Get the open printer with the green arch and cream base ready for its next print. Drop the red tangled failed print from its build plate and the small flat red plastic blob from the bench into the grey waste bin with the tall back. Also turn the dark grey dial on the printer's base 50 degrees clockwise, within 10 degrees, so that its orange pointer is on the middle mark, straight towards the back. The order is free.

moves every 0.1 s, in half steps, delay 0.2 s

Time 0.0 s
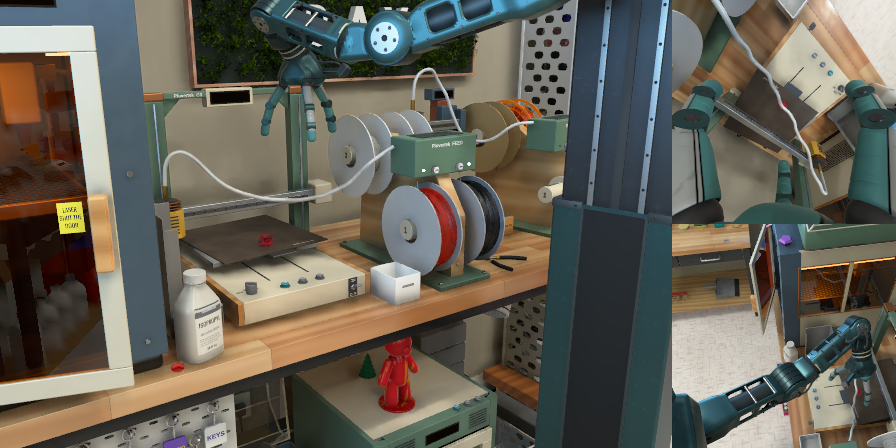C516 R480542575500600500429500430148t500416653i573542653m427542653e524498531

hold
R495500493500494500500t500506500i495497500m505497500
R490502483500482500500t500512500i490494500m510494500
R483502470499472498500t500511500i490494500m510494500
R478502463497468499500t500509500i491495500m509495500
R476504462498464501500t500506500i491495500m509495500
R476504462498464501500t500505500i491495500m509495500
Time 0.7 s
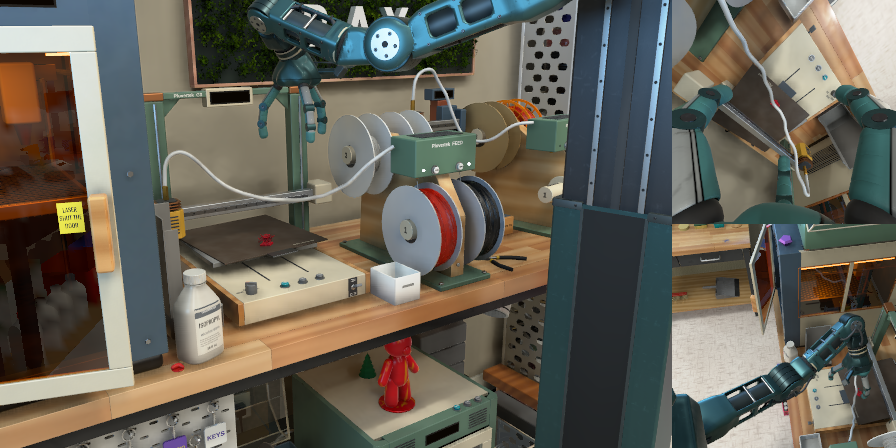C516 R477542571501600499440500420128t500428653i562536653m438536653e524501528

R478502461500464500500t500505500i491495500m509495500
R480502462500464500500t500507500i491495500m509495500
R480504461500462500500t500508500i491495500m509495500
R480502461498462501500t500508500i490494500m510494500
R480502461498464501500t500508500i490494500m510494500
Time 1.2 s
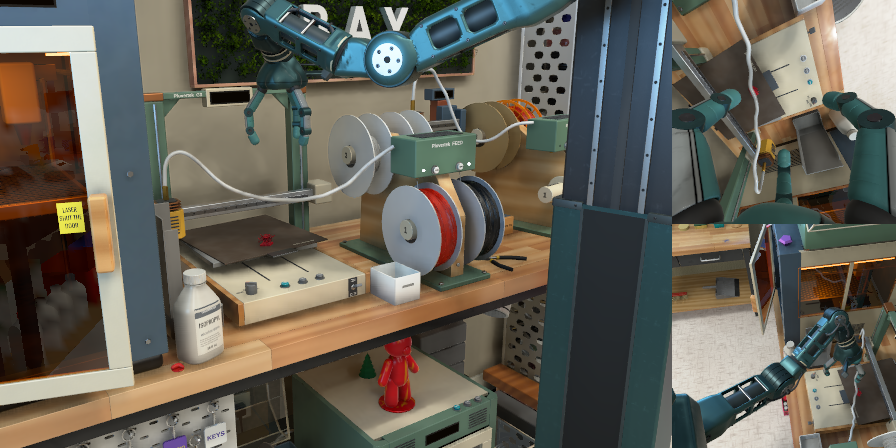C516 R471544560501600499471499404101t500437653i549529653m451529653e523507521

R480502461500464500500t500508500i490494500m510494500
R481504460500464500500t500508500i490494500m510494500
R481504460498464501500t500509500i489494500m511494500
R481502460499464503500t500512500i489494500m511494500
R481502460501464502500t500512500i489493500m511493500
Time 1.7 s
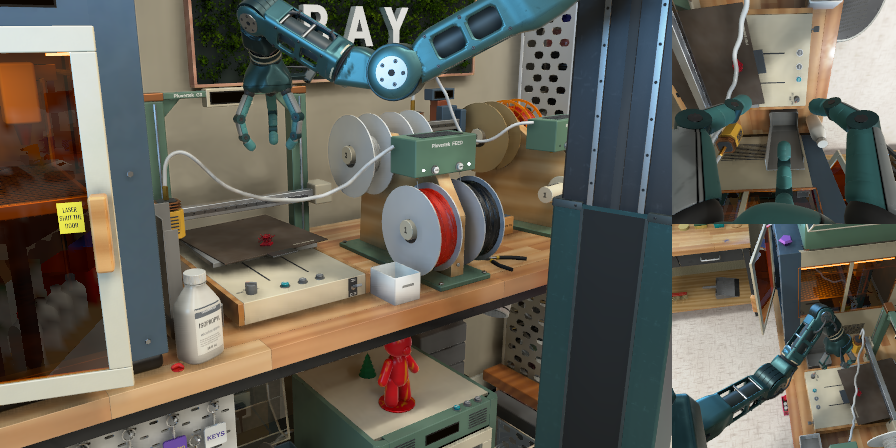C516 R466544549502600499506499400070t500450653i535520653m465520653e524512515

R483502459501464502500t500513499i495497499m505497499
R484500461500464500500t500513499i494497499m506497499
R484502461500464500500t500513500
R481502460501462502500t500507497i487493495m513493495
R484502461501464502500t500501500i499499500m501499500
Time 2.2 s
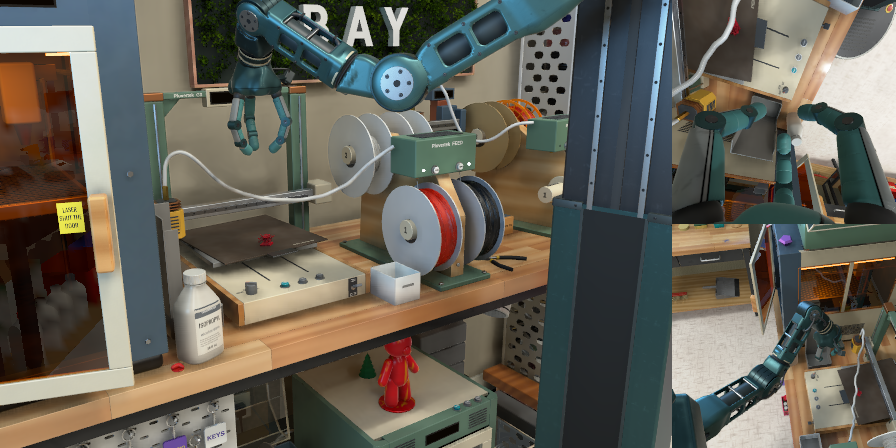C516 R461545538501600499540499408039t500469652i523513652m477513652e525516509

R487502464501470502500t500503499i498499499m502499499
R489502470499474503500t500514496i488493494m512493494
R491502476498480501500t500500501i503502502m497502502
R495500487500488500500t500501500i499499500m501499500
R498500494500494500500t500493503i509505504m491505504
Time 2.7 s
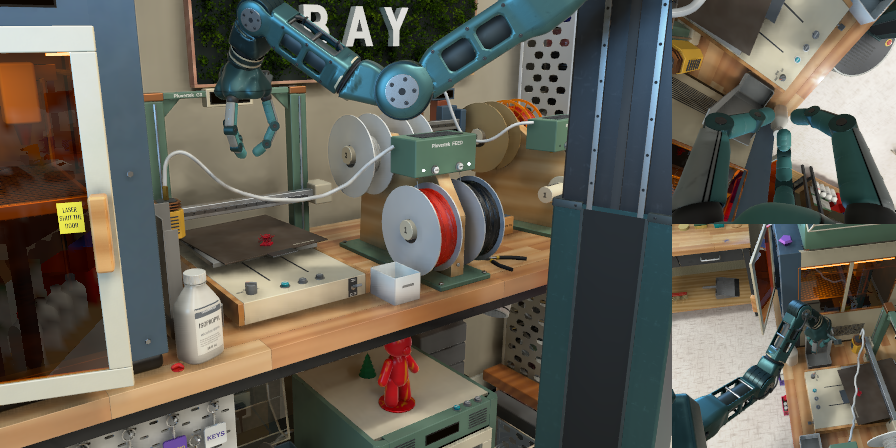C516 R457545529500600500565500424014t500482649i512507648m488507648e526518505

hold
Ri505503502m495503502
hold
R501502502
R501510502e500510500
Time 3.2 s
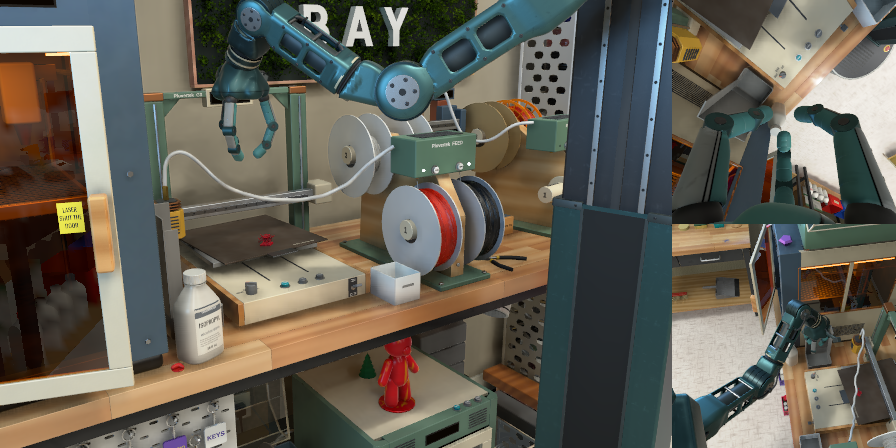C516 R456545528500600500568500427031t500476652i520512652m480512652e526519504

R500522500e500524500
R500532500e500534500
R500538500e500540500
R500546500e502546499
R500556500e504550499
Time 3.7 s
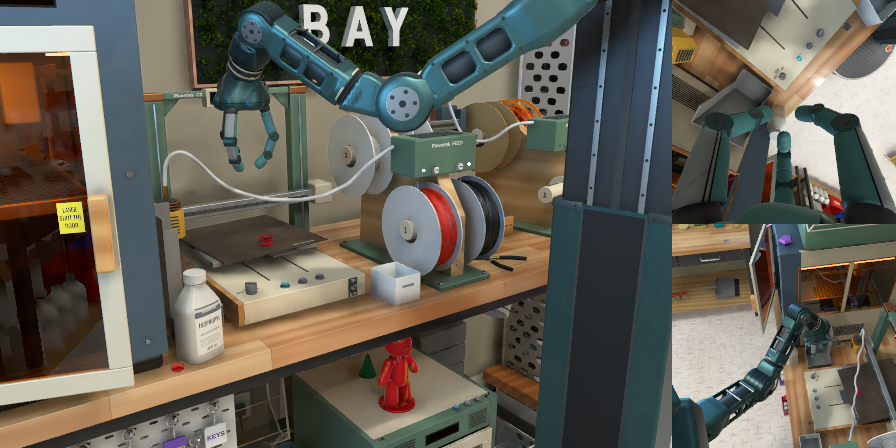C516 R456551528500600500568500427032t500475652i521512652m479512652e526523504

R500550500e502546499
R500546500e502544499
R500538500e500542500
R502544499e502544499
R500540500e502542499
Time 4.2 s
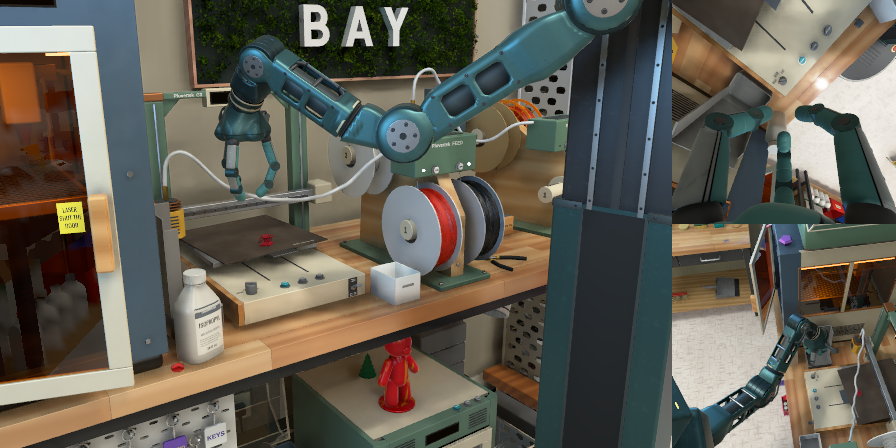C516 R456565528500600500568500427032t500475652i521512652m479512652e526536504

R500542500e500542500
R500542500e500542500
R500540500e500542500
R500538500e500542500
R500542500e500544500
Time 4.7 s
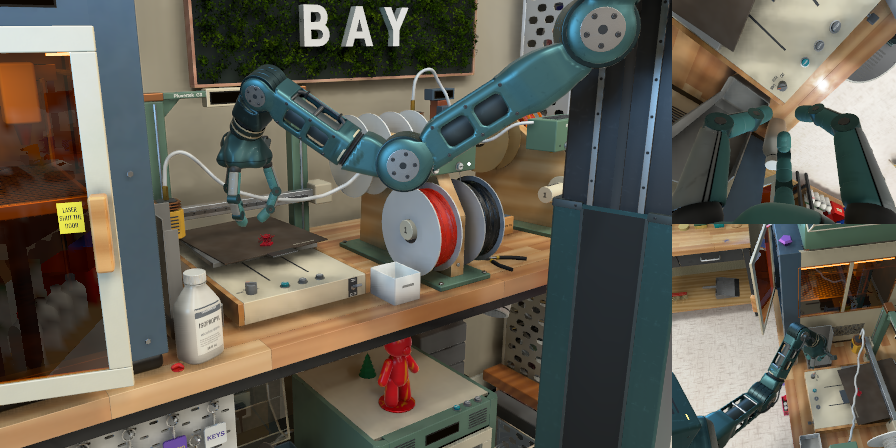C516 R456576528500600500568500427032t500475652i521512652m479512652e526547504

R500546500e502546499
R499544498e502544499
R501542497e502542499
R502538499e500540500
R500538500e500540500
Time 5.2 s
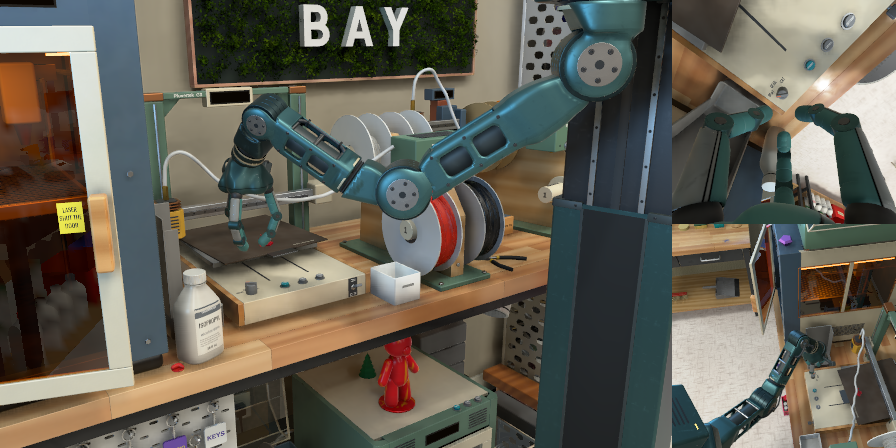C516 R456588528500600500568500427032t500475652i521512652m479512652e526559504

R500538500e500540500
R500532500e498538501
R500522500e496530501
R500512500
hold
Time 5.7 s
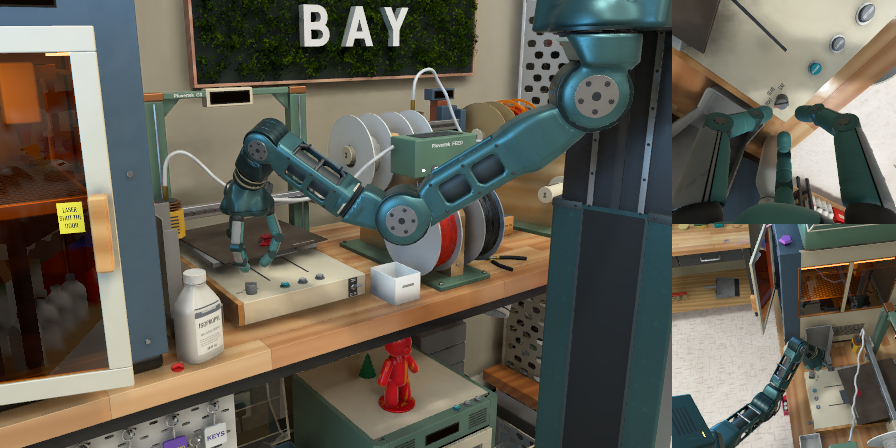C516 R456598528500600500568500427032t500475652i521512652m479512652e526570504

hold
R501520502
R499538504
R499544504
R501540502501502502500
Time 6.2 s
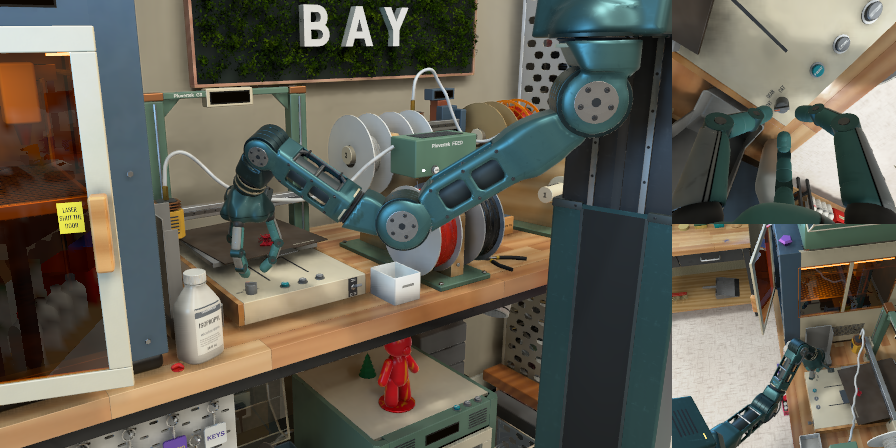C516 R456601528500600500568500427032t500475652i521512652m479512652e526572504

R500532500
R500526500
R500514500
hold
hold
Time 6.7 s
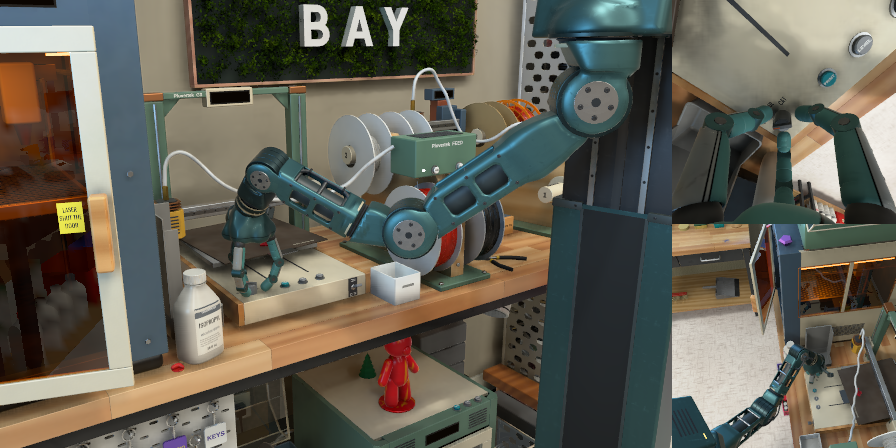C516 R456610528500600500567500426032t500475652i521512652m479512652e529576504

Rt500503500i498499500m502499500
Rt500508500i493496500m507496500
Rt500512500i490494500m510494500
Rt500506498i492495497m508495497
Rt500512493i484491490m516491490
Rt500520487i475486481m525486481
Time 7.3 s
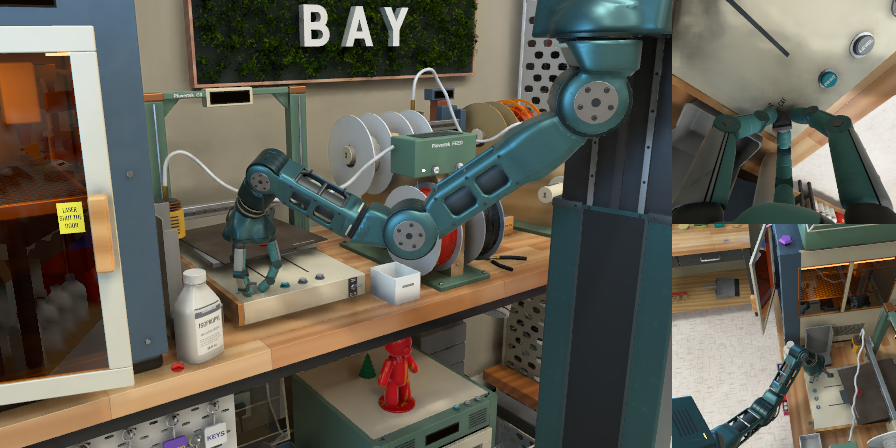C516 R456610529499600500567501426018t500482653i515509653m485509653e529576504

Rt500522487i475485481m526485481
Rt500521488i475486482
Rt500520489
hold
Rm525485482
hold
hold
R499496498
R501494497
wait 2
R499494498500512500500
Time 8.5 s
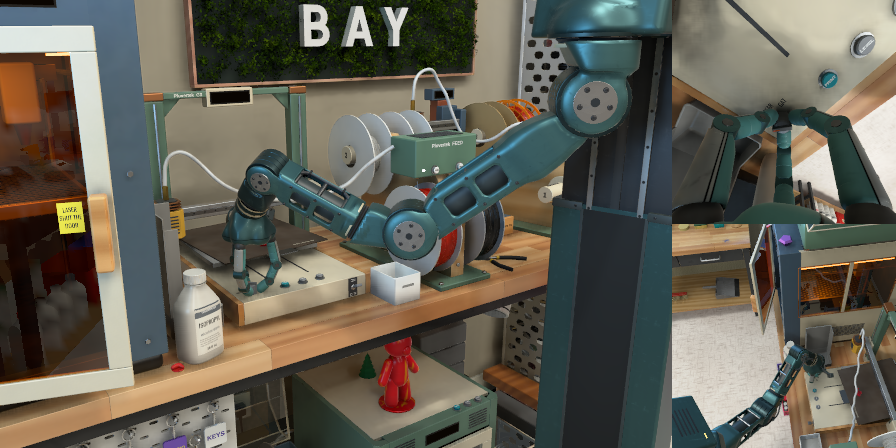C516 R456611528500600500567500426015t500484651i513508651m487508651e529577504

R499494498500526500500
R500494500500534500500
R500494500500536500500
R500494500501536502500i476485483m524485483
R500494500503536501500
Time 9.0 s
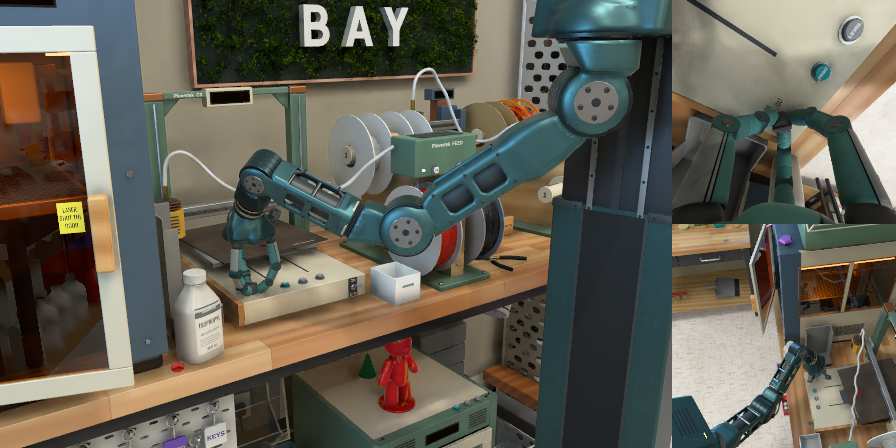C516 R456611528500600500552500415014t500483651i513508651m487507651e527575503

R500494500502538499500
R500494500500538500500i476485482m524485482
R503494501500536500500
R503494501500536500500i476485482m523485482
R503494501500536500500i476485482m524485482
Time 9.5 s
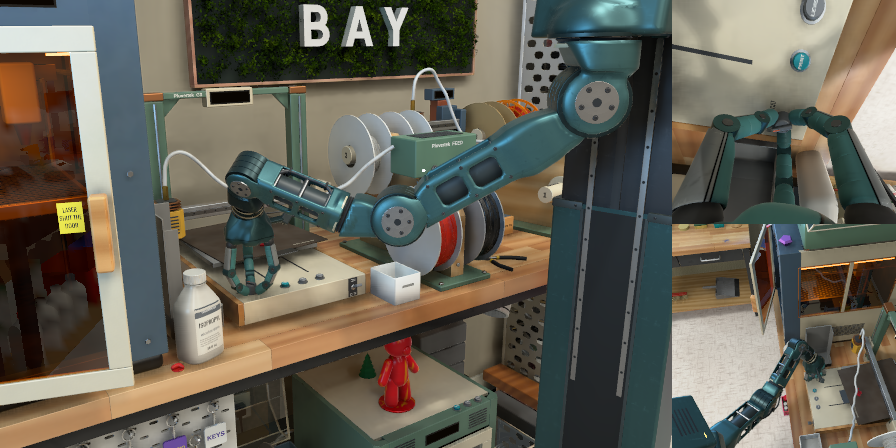C516 R456611528500600501520501402015t500483651i513508651m487507651e524570502

R503494501500534500500i476485482m524485482
R503494501500530500500i476485482m524485482
R503494501500524500500i476485482m524485482
R503494501500514500500i476485482m524485482
Ri477484482m524484482
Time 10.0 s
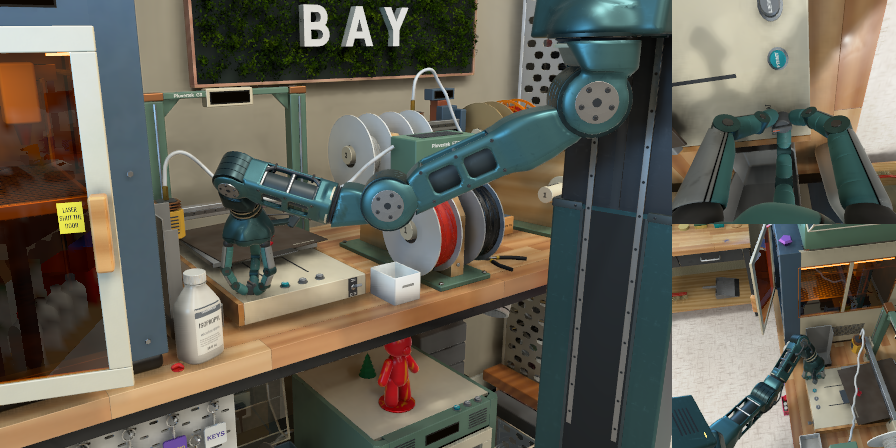C516 R456611528500600501489501401015t500483651i513508651m487508651e520563502

Ri477484482m524484482
Ri477484482m524484482
Rt500516492i482488488m518488488
R503492501t500505498i493496497m507496497
R503490501t500499500i501500500m499500500
Rt500499500
R503488501t500501499i499499499m501499499
R503468503499504503500t500500499i499499499m501499499
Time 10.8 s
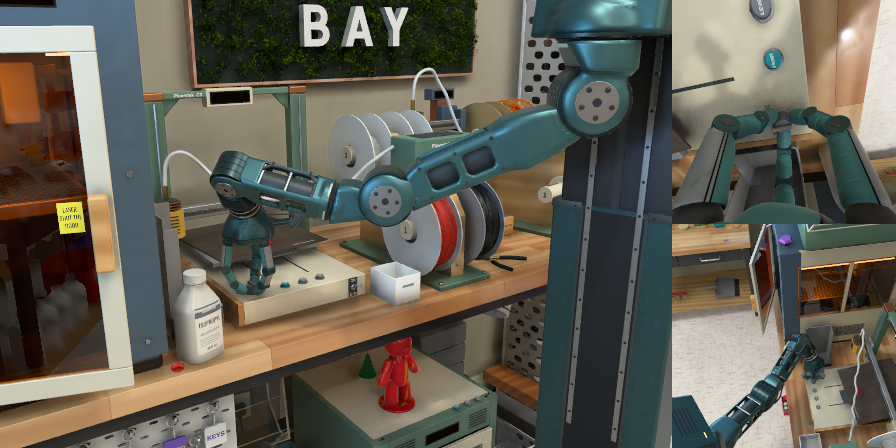C516 R456610528500600501485501401017t500482652i514508652m486508652e519561502

R502446506501508508500t500497500i502501499m499501499
R501440515504516516500t500490501i509505500m491505500
R506452523504522522500t500484501i514508501m486508501
R508468529505526526500t500486501i513508501m486508501
R509480531506526528500
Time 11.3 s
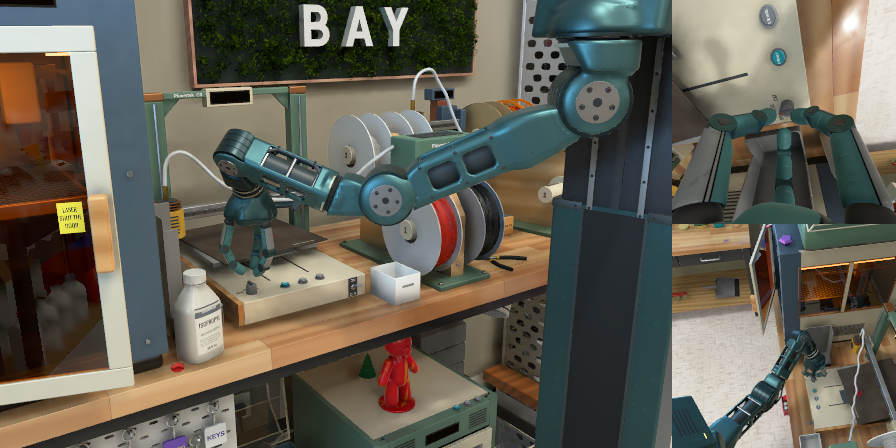C516 R456600530493600502478501402024t500479652i517510651m483510651e519561503

R510488533506526528500
R511494532506526528500i502501500
R514498533506526528500
R514500533508526527500
R516500533507526525500
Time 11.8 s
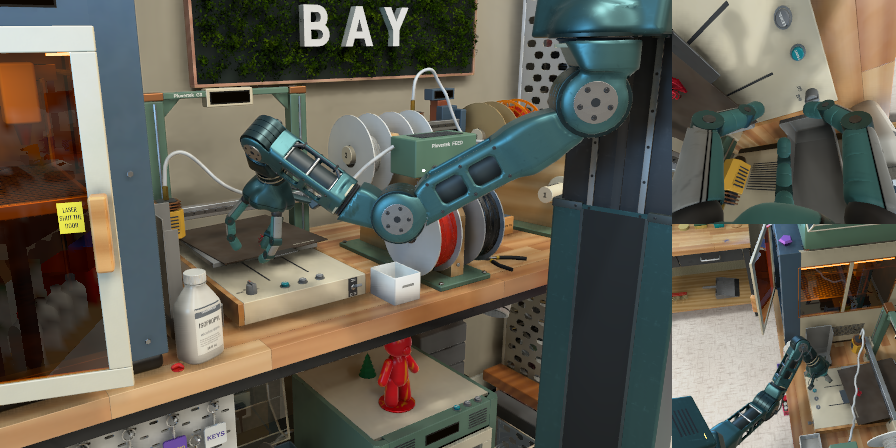C516 R458594539469594512456496410054t500465653i530517652m470518653e525571505

R518500532507526525500
R518500532508528527500
R520500531508528527500
R522498531505528526500
R522498531505528526500
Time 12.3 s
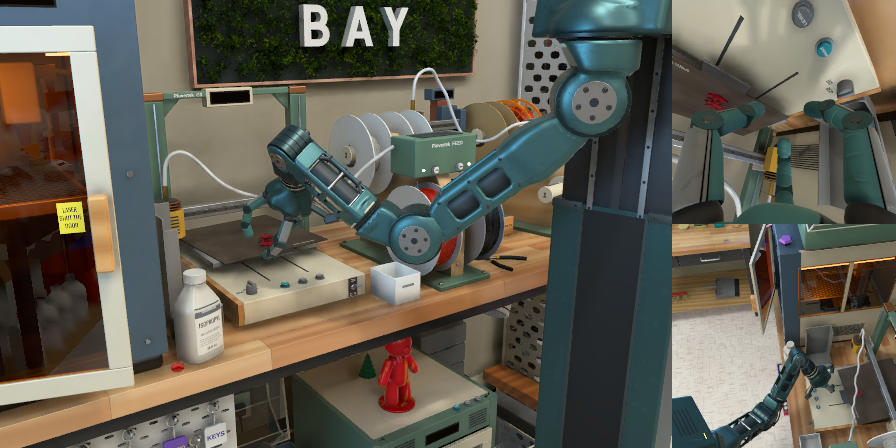C516 R462594549451582528436488424054t500465653i531518652m469518653e533580506

R520500531505528526500
R518502534507528525500
R516506539506528523500
R511508543504526524500
R502512548504524524500
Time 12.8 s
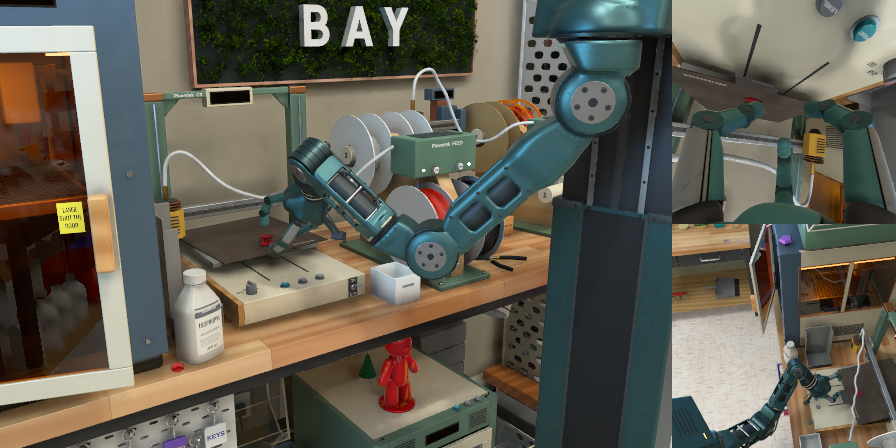C516 R467593558442567547423474442054t500465653i531518652m469518653e540587506

R495516551504524522500
R487518547504518518500
R484516540503512514500
R489510523
R496502508501502502500
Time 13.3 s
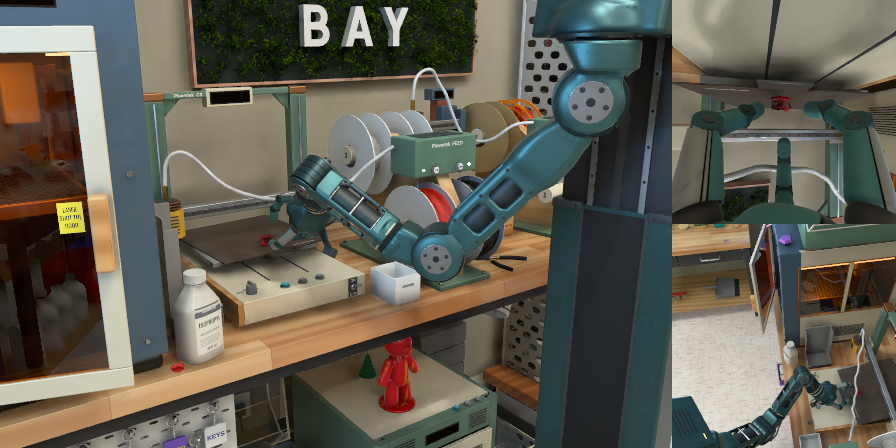C516 R467596571442552562419459458054t500465653i531518652m469518653e542588509

hold
hold
R488502513
R475506526
R472508529
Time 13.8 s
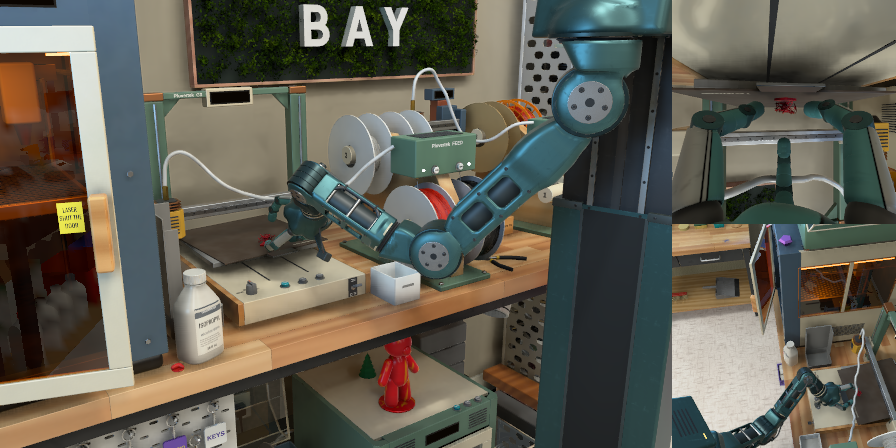C516 R466598574442550564419457460054t500465653i531518652m469518653e542588510

R473508527
R480504522
R486502515t500503500i498499500m502499500
R493506509t500509500i493496500m507496500
R497506503t500512500i490494500m510494500
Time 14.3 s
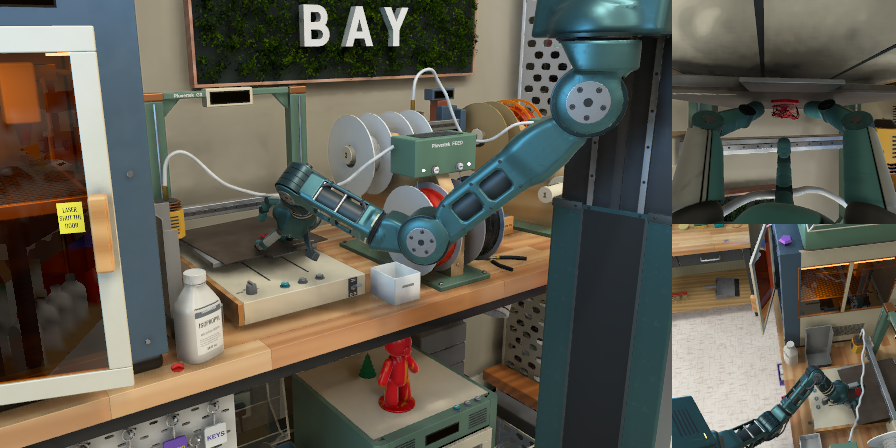C516 R459599581442550564419457460054t500465653i531518652m469518653e537582514

R498504501t500512500i490494500m511494500
Rt500510500i493496500m511494500
Rt500504499i495497499m503498499
Rt500510496i488493495m507496496
Rt500515494i481489492m511493494
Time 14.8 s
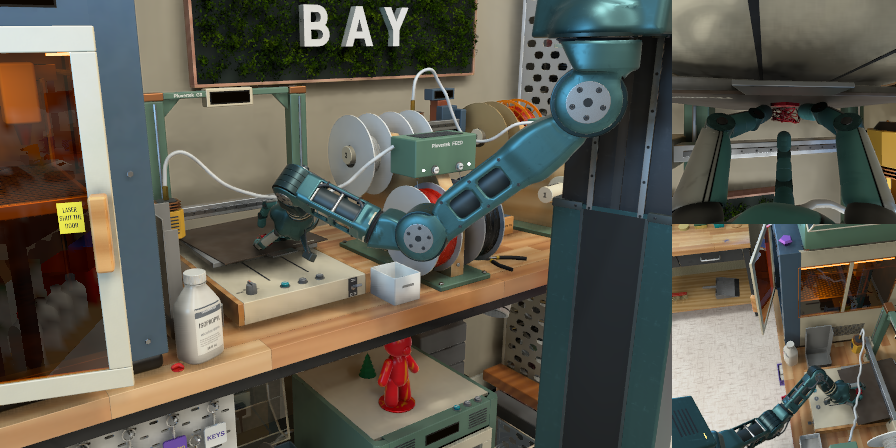C516 R458600583442550564419457460033t500475654i525514654m481511653e536581515

Rt500516494i480488491m512493494
hold
hold
Rm501500500
hold
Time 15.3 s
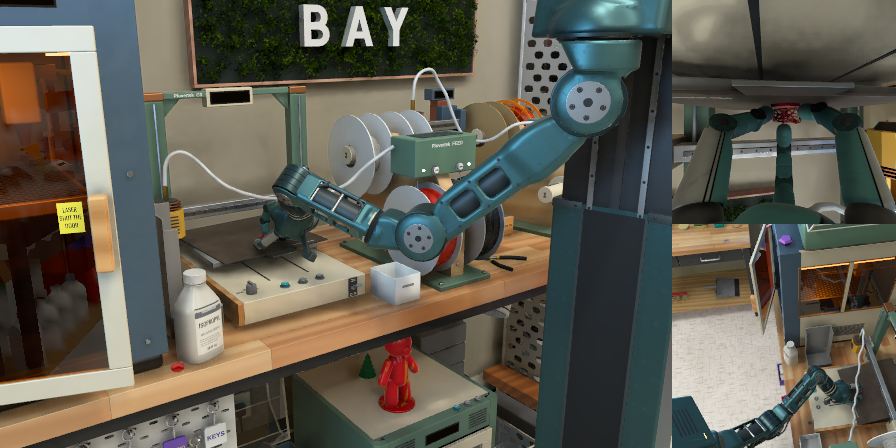C516 R458600583442550564419457460022t500477653i524514654m494503646e536581515

hold
hold
hold
R500504500
hold
hold
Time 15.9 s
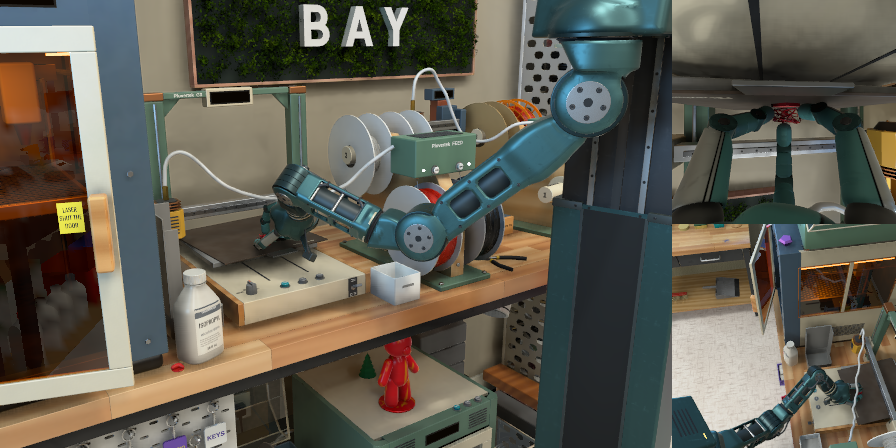C516 R458600583442550564419457460022t500477653i524514654m494503646e536581515

hold
R501490485501498497500
R498480465502494495500
R487472439504486492500
R477470419504478488500
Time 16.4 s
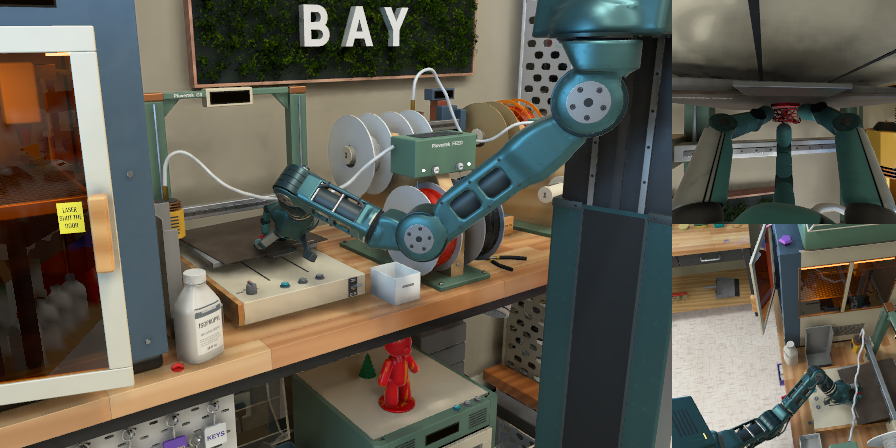C516 R458600581442550564419458459022t500477653i524514654m494503647e537582514

R471474413505474483500
R467482414504470482500
R466488423502468482500
R467492431500468483500
R468496439499468485500
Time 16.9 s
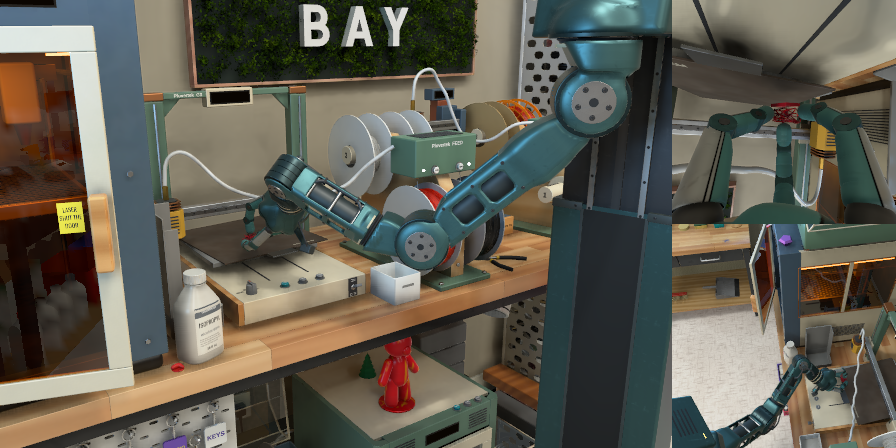C516 R452594560436556553425469442022t500477653i524514654m494503647e534582506

R467500444499466485500
R469504448498466484500
R467506448498466484500
R468508452498466484500
R469510454498468484500
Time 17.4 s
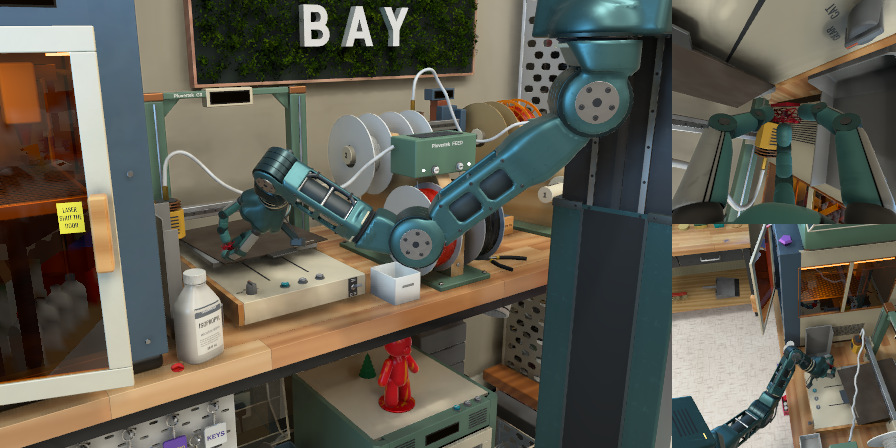C516 R443593543432566532442479421022t500477653i524514654m494503647e531579501

R469516456496468484500
R470520458496466484500
R473526465497468486500
R475532473498474488500
R480538480499480490500
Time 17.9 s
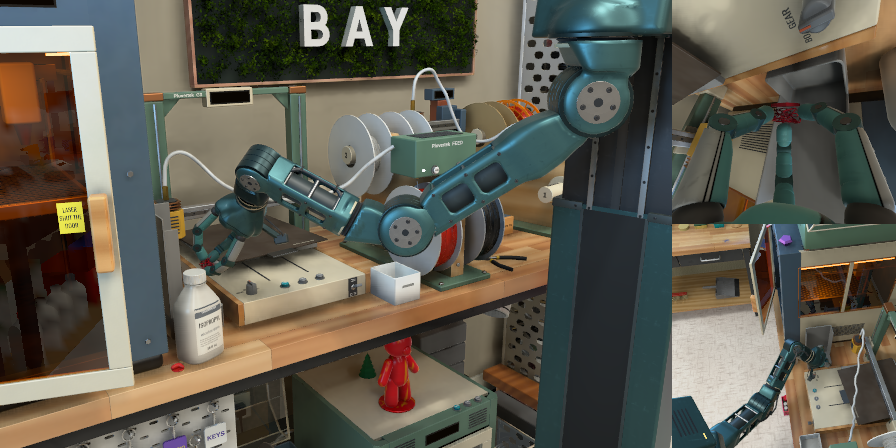C516 R434598530437577510467485407022t500477653i524514654m494503647e526573500

R485534486500484494500
R492520494
hold
hold
R502500499
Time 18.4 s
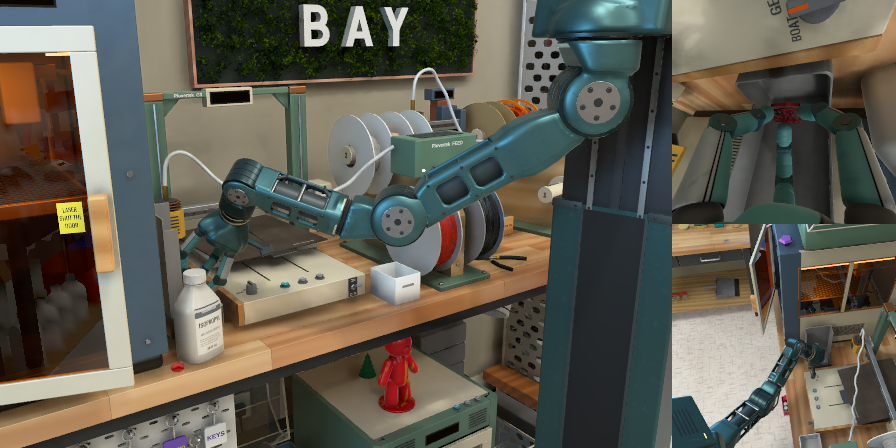C516 R429606524443582498483486403022t500477653i524514654m494503647e523569500

Rt500511496i485491494
R500498500t500504499i495497499
R500496500t500499500i501500500m499500500
R500496500t500499500
Rt500498499i501501499m497501500
